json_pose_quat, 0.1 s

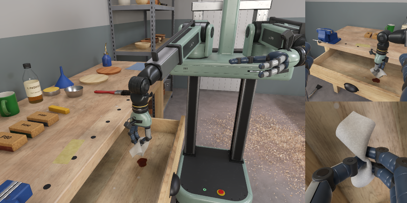R 570 -326 815, 0 1 -100, -34 -94 -1, 0, tips 0 6 141, 12 16 144, -12 15 145. L 577 13 1147, 41 -91 -11, -91 -40 -5, 126, tips 0 75 145, 12 -74 147, -12 -74 147. Camera 1222 -106 1292, -89 -24 -39, -25 97 -2
{"right": {"position": [0.570, -0.326, 0.815], "rotation": [0.003, -0.985, 0.174, -0.001], "gripper": 0.000, "thumb": [0.000, 0.006, 0.141], "index": [0.012, 0.016, 0.144], "middle": [-0.012, 0.015, 0.145]}, "left": {"position": [0.577, 0.013, 1.147], "rotation": [0.350, 0.613, -0.420, 0.570], "gripper": 0.126, "thumb": [0.000, 0.075, 0.145], "index": [0.012, -0.074, 0.147], "middle": [-0.012, -0.074, 0.147]}}

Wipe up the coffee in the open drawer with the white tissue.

{"right": {"position": [0.570, -0.328, 0.765], "rotation": [0.002, -0.985, 0.175, -0.003], "thumb": [0.000, 0.024, 0.129], "index": [0.012, 0.000, 0.138], "middle": [-0.012, -0.003, 0.138]}}
